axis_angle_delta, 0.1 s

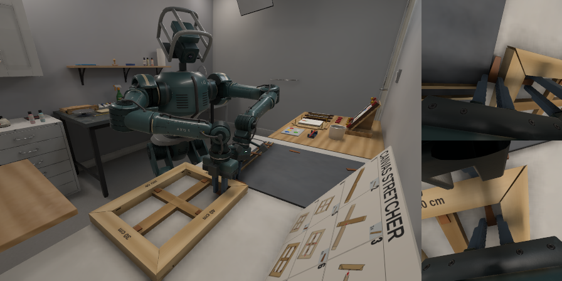R 525 -137 26, 0 1 -100, 95 32 0, 22. L 490 -40 27, 10 -28 -96, 31 -90 29, 17. Base. Camera 974 -489 422, -77 54 -35, 57 82 0

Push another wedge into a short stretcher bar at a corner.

right position: 0.2 -0.5 0.0; rotation: -0.96 0.24 -0.17 0.2; gripper: 3.3
left position: 0.0 -0.1 0.0; rotation: -0.94 -0.32 -0.10 0.2; gripper: 0.0
base: 0.0 0.0 0.0
